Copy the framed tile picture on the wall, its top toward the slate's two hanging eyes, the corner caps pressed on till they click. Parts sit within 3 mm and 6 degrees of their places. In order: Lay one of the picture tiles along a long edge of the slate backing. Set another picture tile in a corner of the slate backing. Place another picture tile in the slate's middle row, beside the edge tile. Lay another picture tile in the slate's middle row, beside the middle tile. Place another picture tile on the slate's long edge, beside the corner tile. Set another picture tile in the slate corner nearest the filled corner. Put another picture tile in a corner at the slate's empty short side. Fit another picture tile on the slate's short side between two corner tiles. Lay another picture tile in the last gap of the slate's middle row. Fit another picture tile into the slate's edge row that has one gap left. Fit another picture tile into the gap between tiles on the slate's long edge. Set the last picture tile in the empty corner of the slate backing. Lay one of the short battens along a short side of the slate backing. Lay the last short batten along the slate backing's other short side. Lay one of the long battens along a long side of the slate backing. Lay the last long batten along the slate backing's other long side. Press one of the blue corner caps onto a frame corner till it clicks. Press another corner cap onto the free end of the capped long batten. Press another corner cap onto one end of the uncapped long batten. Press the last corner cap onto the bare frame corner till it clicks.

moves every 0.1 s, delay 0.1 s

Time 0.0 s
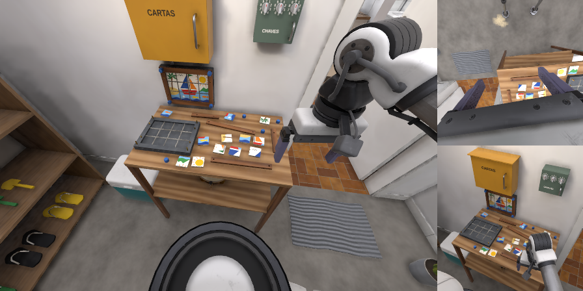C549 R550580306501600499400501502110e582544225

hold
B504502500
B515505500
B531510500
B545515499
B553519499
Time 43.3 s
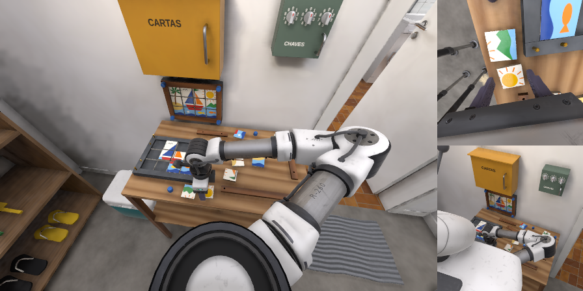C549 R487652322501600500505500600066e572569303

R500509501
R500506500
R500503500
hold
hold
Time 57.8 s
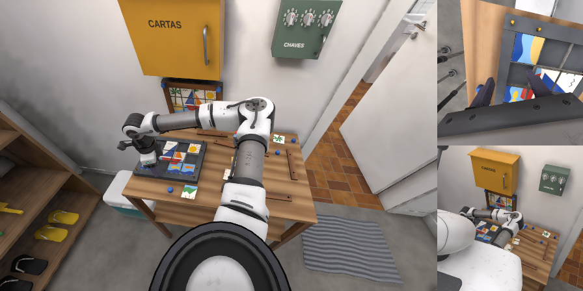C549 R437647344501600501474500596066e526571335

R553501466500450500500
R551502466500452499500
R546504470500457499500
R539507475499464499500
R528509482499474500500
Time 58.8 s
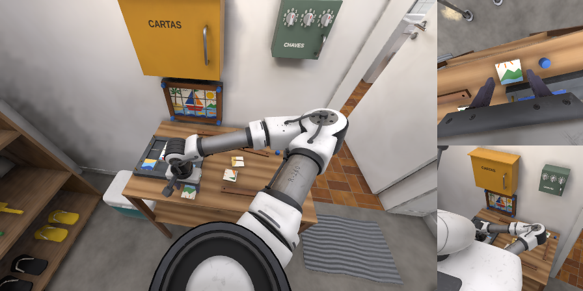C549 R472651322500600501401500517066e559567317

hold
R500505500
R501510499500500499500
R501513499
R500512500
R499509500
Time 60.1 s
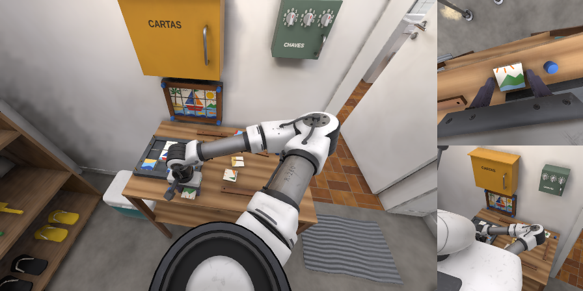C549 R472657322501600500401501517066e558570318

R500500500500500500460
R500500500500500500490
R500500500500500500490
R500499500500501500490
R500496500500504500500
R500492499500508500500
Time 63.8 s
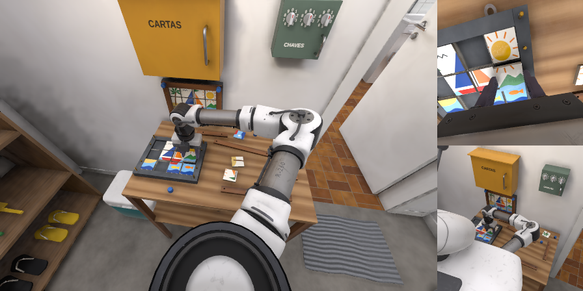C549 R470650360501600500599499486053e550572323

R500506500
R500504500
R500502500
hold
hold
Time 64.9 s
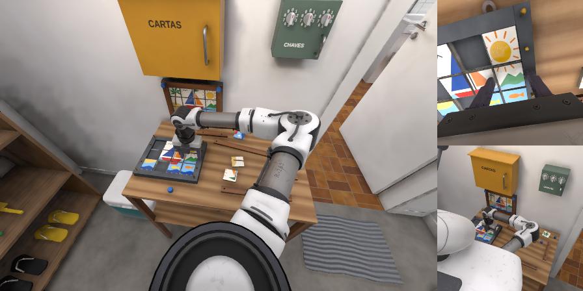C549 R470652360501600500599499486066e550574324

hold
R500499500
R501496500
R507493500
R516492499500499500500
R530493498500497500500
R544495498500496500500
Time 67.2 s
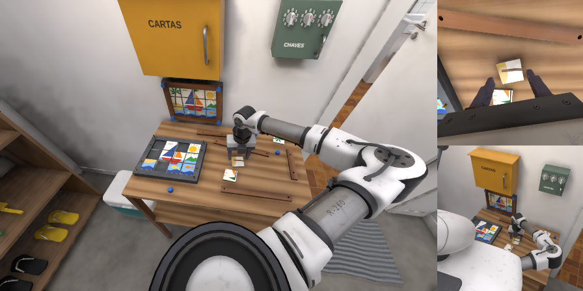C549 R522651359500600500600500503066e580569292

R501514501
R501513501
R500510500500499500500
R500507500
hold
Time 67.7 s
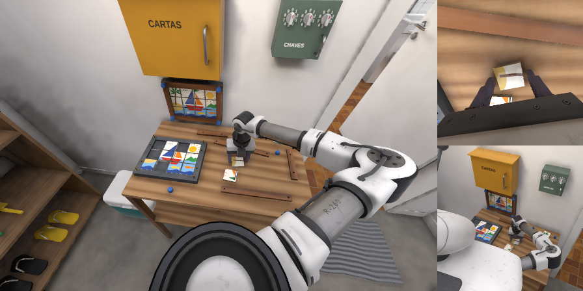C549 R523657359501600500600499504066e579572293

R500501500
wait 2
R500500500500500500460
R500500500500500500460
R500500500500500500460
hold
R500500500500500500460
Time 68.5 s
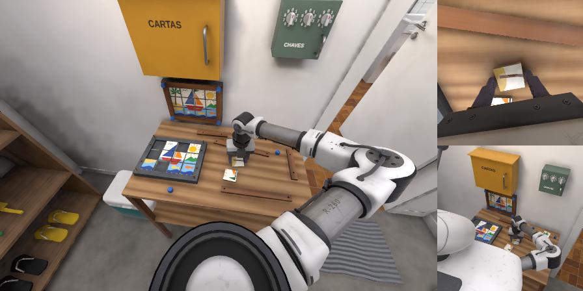C549 R523657359501600500600499504060e579573293

R500500500500500500490
R500498500500500500490
R499494500500500500490e499500501
R491489500500497500500e498498503
R479484501500492500500
R462480503500484499500
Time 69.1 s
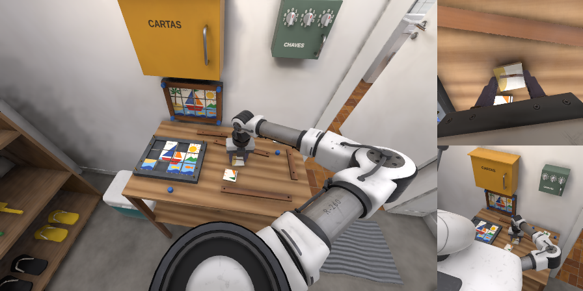C549 R522656359501600500600499504053e579572293

R445479505500477500500
R432483505499472500500
R427487506499470500500
R425492506500469500500
R425497506500469501500
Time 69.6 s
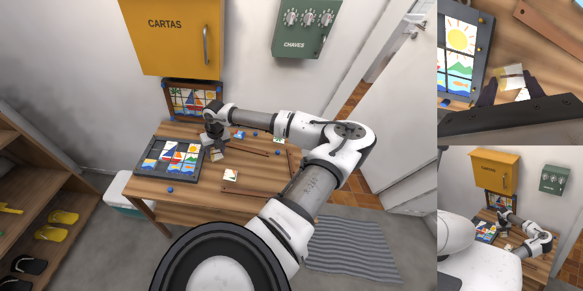C549 R498647361502600500592499539053e566568310

R425500505500469501500
R425500506500469501500
R425499506501469501500
R426500506501470501500
R432502505500473500500
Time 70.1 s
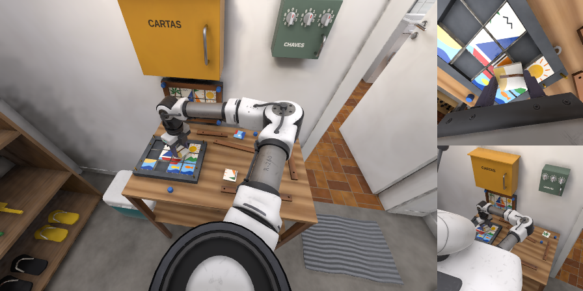C549 R459645364501600499558500582053e538571330

R442504505500476500500
R455506504500481500500
R469507503501487501500
R482506501501493501500
R492504501500496501500
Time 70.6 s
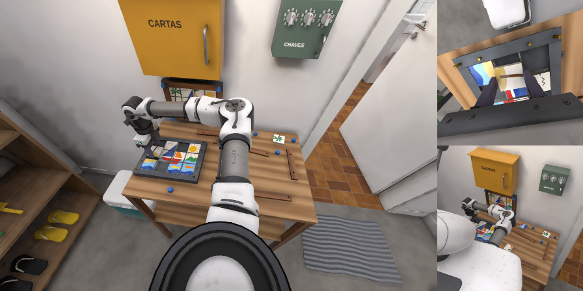C549 R428648366502600500517500599053e513574338

hold
R500500501500500500500
hold
hold
hold
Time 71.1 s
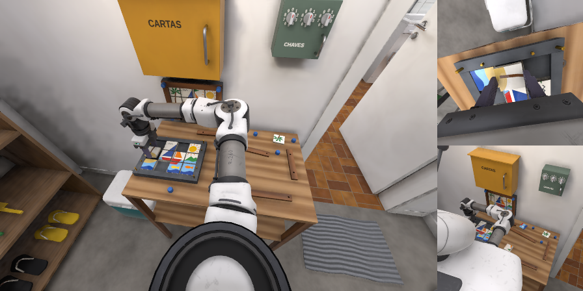C549 R426649367501600500514500599053e511575338

R501502500
R502504500
R502506501
R501507501501500501500
R500506500
R500505500
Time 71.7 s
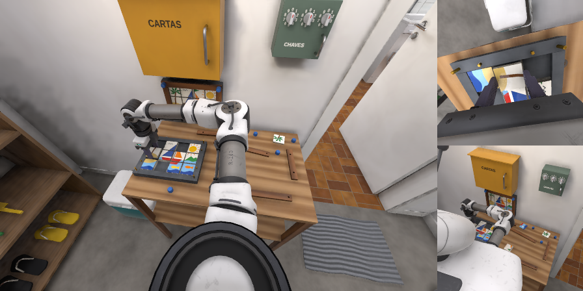C549 R427650367501600500514500599053e511576338

hold
R500502500
hold
hold
R500501500500500500513
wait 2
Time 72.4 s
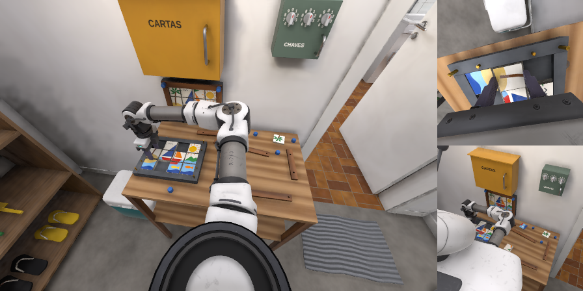C549 R427652367500600501514499599053e511577338

hold
R500499499
R501496499
R504492500500498500500
R515487499500495500500
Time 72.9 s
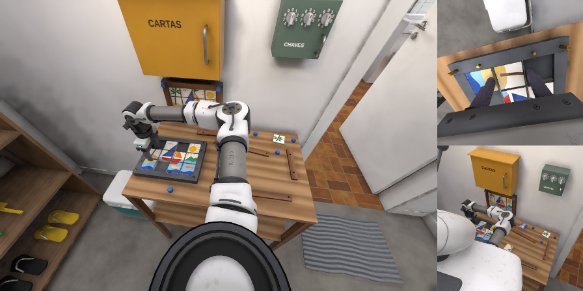C549 R427652367500600501514499599066e512576338

R529484498500490500500
R549483497500484500500
R564484498500479500500e558493484
R573490500500476499500e563495478
R574495502500475499500
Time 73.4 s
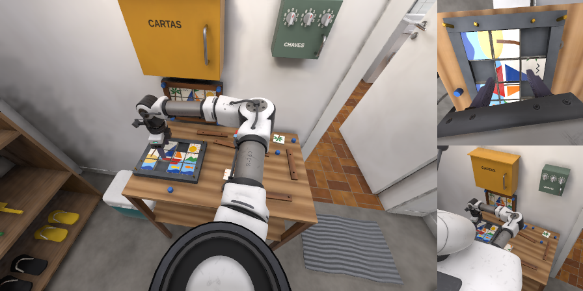C549 R445644366500600501493499600066e530572334

R574499507500474500500
R572500512500474500500
R570500519500474499500
R567500525500474499500
R565500531500474499500
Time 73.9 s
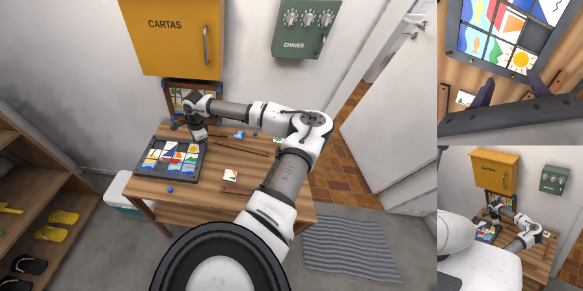C549 R482643370500600501450499586066e556571319

R563501536501474500500
R561503541501475500500
R557506544501475499500
R550511541500478499500
R541514536501481499500
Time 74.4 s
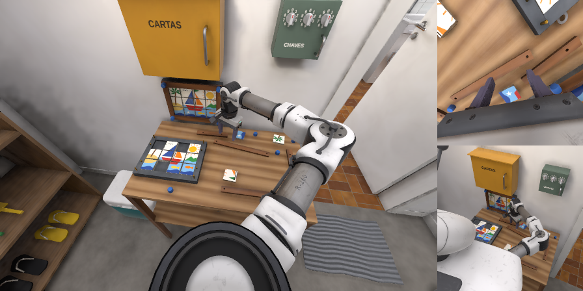C549 R514644389500600500417500556066e563574313

R529514527501487500500
R518511519501491500500
R508507510501495499500
R503504505
hold
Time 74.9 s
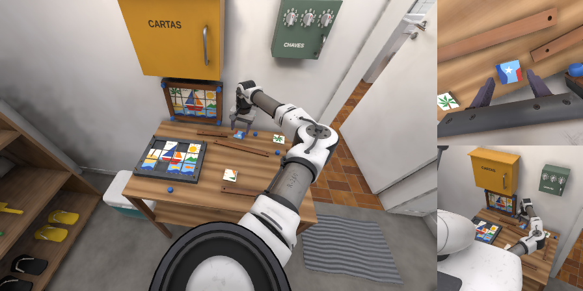C549 R528650401500600500407500537066e559578317

R500500501500500500500
hold
hold
R500506499
R501512499500499499500
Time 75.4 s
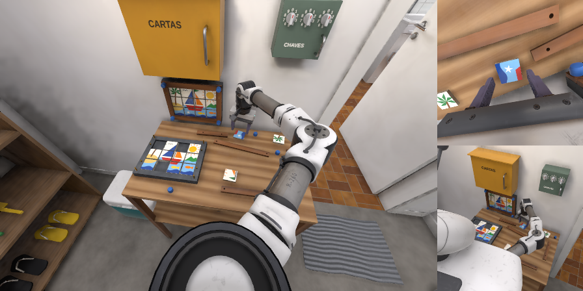C549 R528651402500600500407500537066e559578317

R501515499
R501514500500499499500
R500511500
R500507500
R500503500
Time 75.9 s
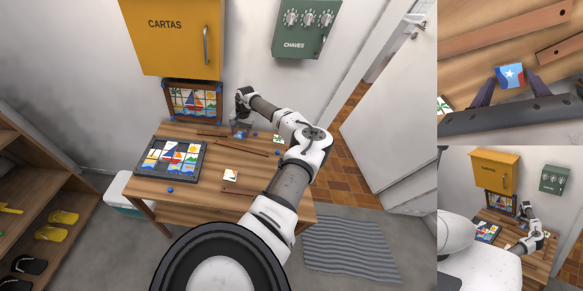C549 R528656401501600500406501535066e559581317

R500501500
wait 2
R500500500500500500460
R500500500500500500460
R500500500500500500460
hold
R500500500500500500460
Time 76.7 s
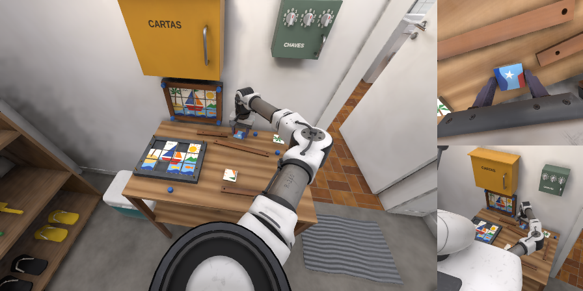C549 R528658401501600500406501535054e559582318

R500500500500500500490
R499498500500500500490
R499494499500500500490
R493489494500503500500
R483483486500507500500
R469479476500513500500
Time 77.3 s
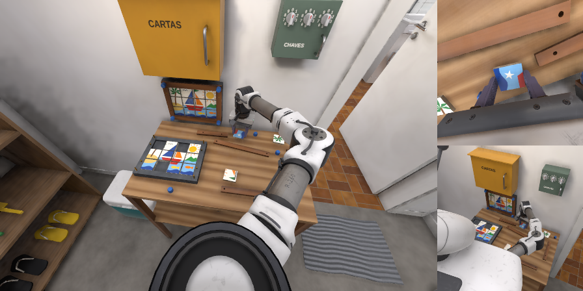C549 R527656400501600500407501537053e559580317

R455478464499519501500
R444482456499523501500
R440486454499525501500
R438491456499526500500
R438496458499526500500e487497511
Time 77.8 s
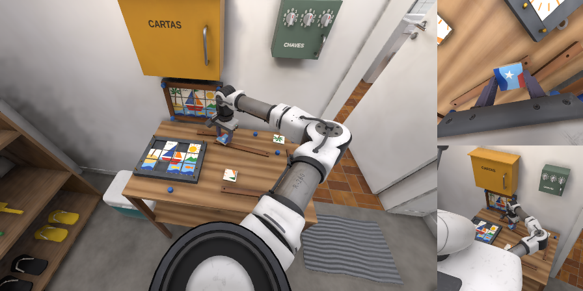C549 R505646383501600501424500565053e562573314

R439499461499526500500e482501515
R440500464500526501500
R440500468500527501500
R440501471500527501500
R441501474499526500500
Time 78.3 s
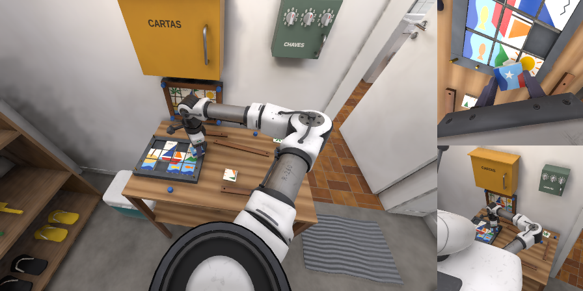C549 R474645364501600501461500592053e553571322

R443500477499525500500
R448501480500524500500
R455504484500521500500
R465507488500516500500e473510511
R476508492500511501500e481510507
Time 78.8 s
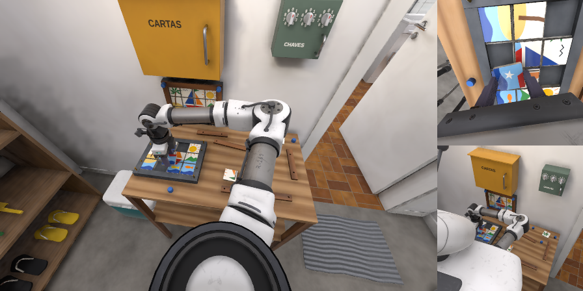C549 R446645352502600500502500600053e533572332

R486506495500507501500
R494504498
R498501500500501500500
hold
R500500500
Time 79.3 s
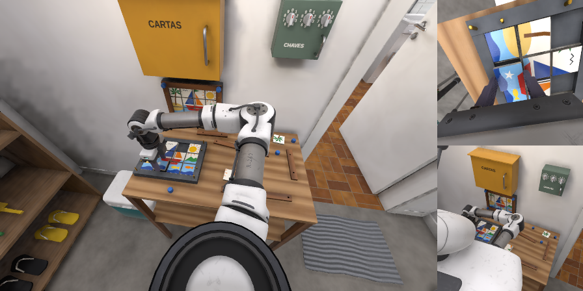C549 R439649350501600500514500599053e527575334

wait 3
R500502500
R499504501
R499506501500500499500
R500507500
R500507500
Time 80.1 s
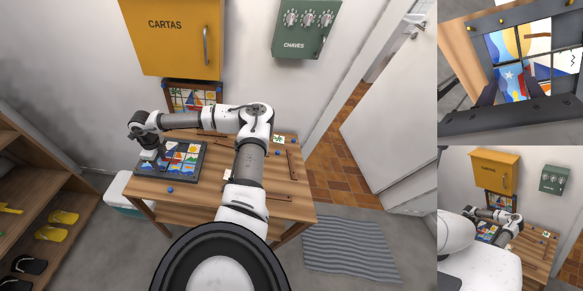C549 R439650350502600500514500599053e526576335

R500505500
R500503500
hold
hold
R500500500
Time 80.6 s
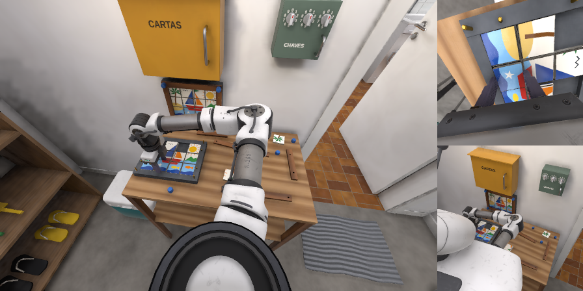C549 R439653350502600500514500599053e526577335

hold
hold
R500500500500500500513
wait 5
R500498500
R501495500
R508490499500496500500
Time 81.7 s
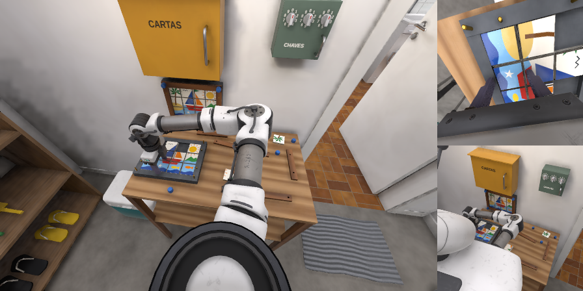C549 R439652350502600500514500599066e526577335

R519485497500489500500
R534483496501480501500
R550484494501472501500
R562488492500466500500
R567493491500462500500
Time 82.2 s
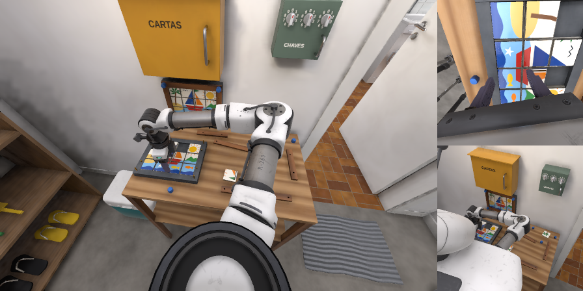C549 R452645349501600501488499599066e539572330

R568498491499461500500
R569500492499461500500
R568502492500461499500
R567505492500461499500
R562510492500464499500
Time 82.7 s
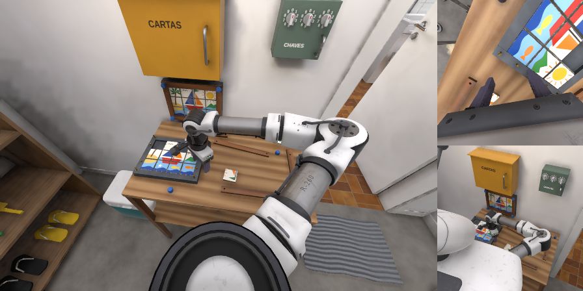C549 R486644344500600501429499570066e568569308

R554513493500469500500
R542514495500476500500
R529513497499483499500
R517510498499490499500
R508505499500495500500
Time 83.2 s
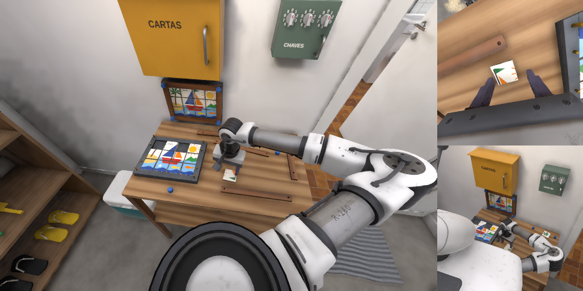C549 R510649341499600501405499530066e582569288

R503502500
hold
hold
hold
R501505500500500499500
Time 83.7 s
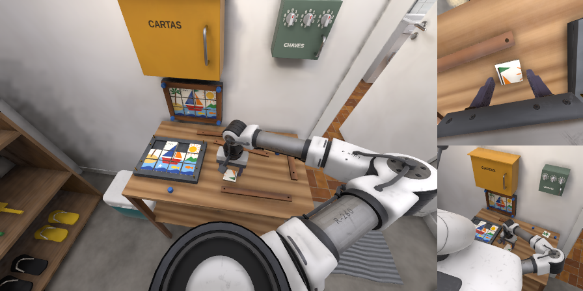C549 R513651341500600500403500524066e583570286

R501511501
R500515501500500499500
R500514501
R500511500500500499500
R500507500
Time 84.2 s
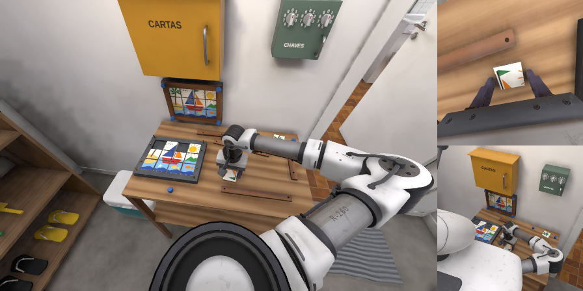C549 R513657341501600500403501524066e582572288

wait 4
R500500500500500500460
R500500500500500500460
R500500500500500500460
hold
hold
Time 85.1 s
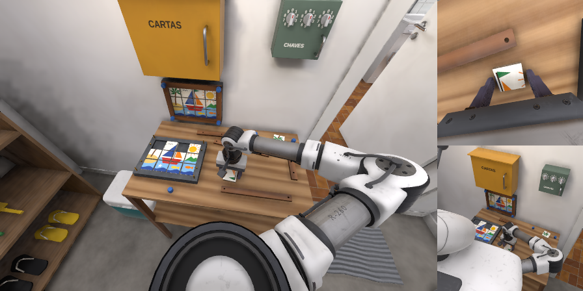C549 R513658341502600500403502524066e582573288

R500500500500500500460
R500499500500500500490
R500496500500500500490
R499492501500502500490e501499499
R494486504500510500500e499498503
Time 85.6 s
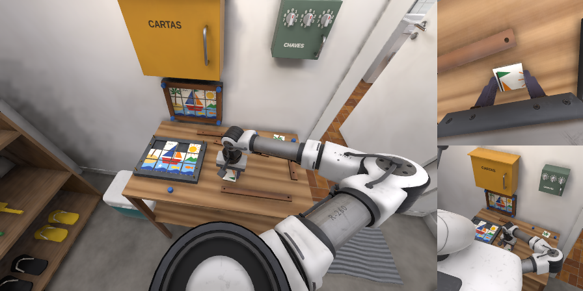C549 R513658341502600500403501524053e582573288

R487481508500519500500e495497510
R479479513500532500500
R472478518500542501500
R468482520500549501500
R467487521500551501500
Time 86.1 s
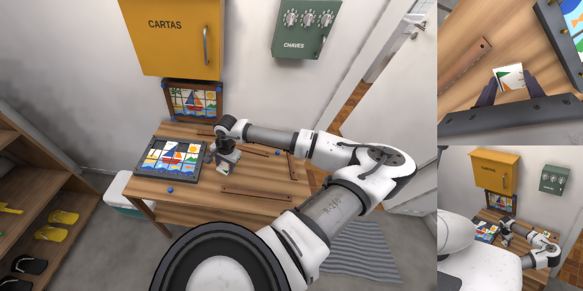C549 R506648346501600500421501561053e578571295

R467492521500552501500
R467496521500552501500
R467499521500552500500
R467500522500552500500e474506527
R467500522501552500500
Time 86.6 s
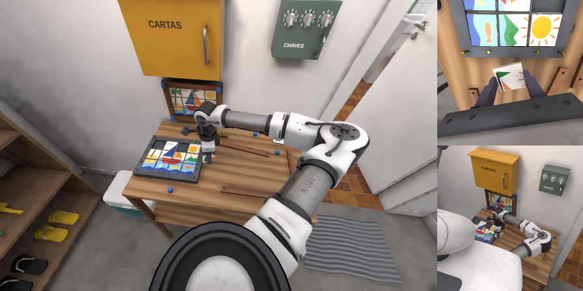C549 R489645357500600499500501600053e565571311

R467500521501552500500
R467500521501552500500
R467500521500552501500
R468500521500551501500
R469500520500549500500
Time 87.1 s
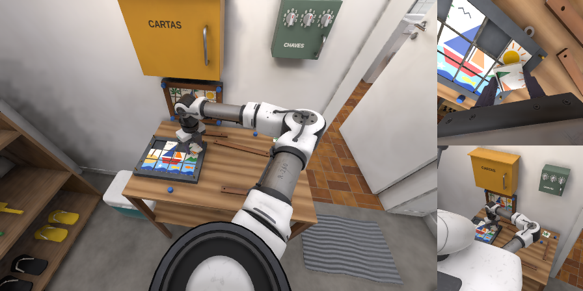C549 R472645368501600500579499561053e550572324

R473503518500544499500
R477505515500537500500e474507513
R484507511501526500500
R489507507501517500500
R494505503500509500500
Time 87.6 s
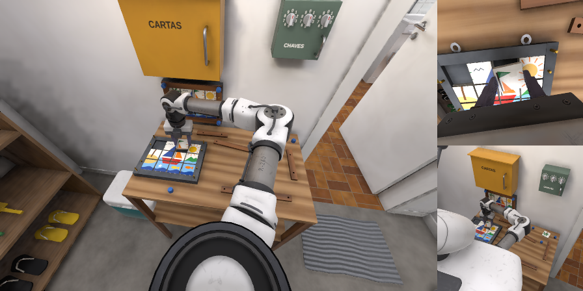C549 R460647376501600500600499498053e536575331

R497502501500504500500
hold
R500500500
hold
hold
R500502499
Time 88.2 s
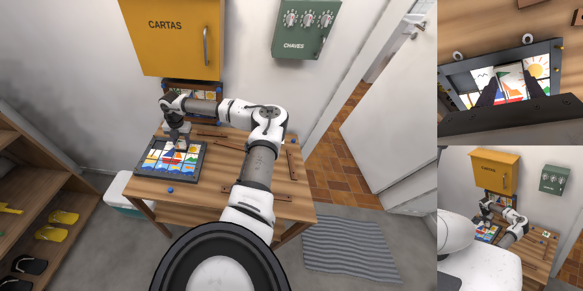C549 R458649377502600500599498486053e534575332

R500505498
R500508498
R501508499
R501507500
R501505500
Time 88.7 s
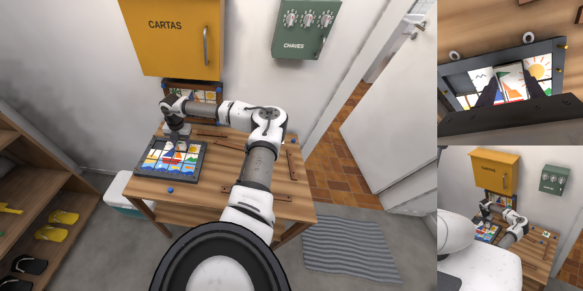C549 R458651376502600500599498487053e535577332

R500504500
hold
hold
hold
R500500500500501500513
hold
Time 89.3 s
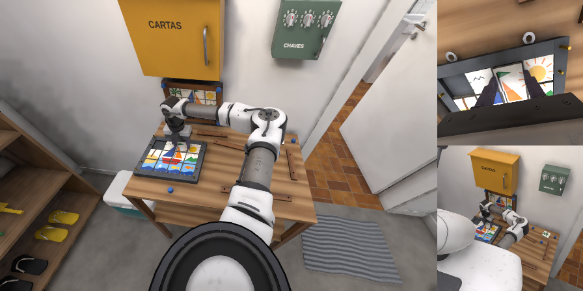C549 R458653376502600500599498487053e534578332

hold
hold
hold
hold
R500498500
R501495500
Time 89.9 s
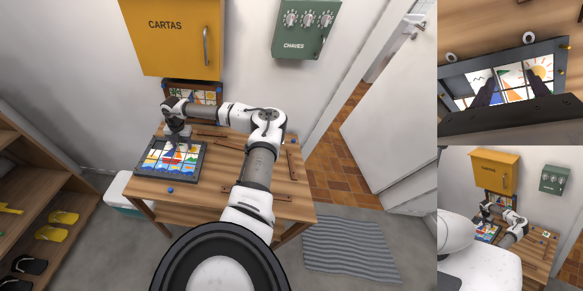C549 R458653376502600500599498486066e534578332

R508492501500505500500
R519489503500512500500
R536490506499522500500
R553493508499533501500
R565496509500540501500
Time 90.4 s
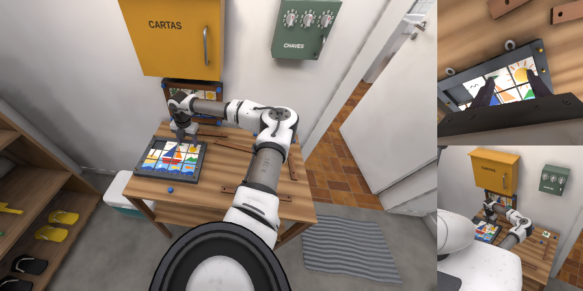C549 R468649378502600500593498464066e540575330

R569498509500544500500
R570499510499545500500
R571500510499545500500e534500473
R572501511500544500500e531501473
R571500510500544500500e526502476
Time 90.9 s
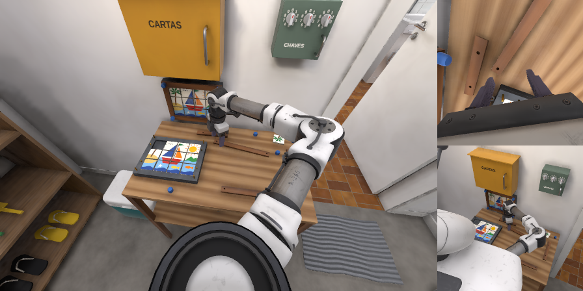C549 R503647383500600499541499409066e560573317

R571499511500542500500
R570500510500537500500
R571501510500529500500
R571500510500521500500
R570500510501513500500
